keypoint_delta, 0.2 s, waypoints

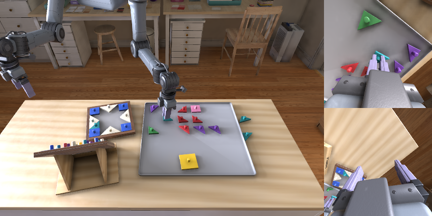R -622 579 734, 0 100 0, -81 0 59, 94. L 15 744 730, -6 100 -3, -36 0 93, 12. Camera 788, -1 69 72, 100 1 0

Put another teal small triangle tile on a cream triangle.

R500500500 L480481503503500490495500511
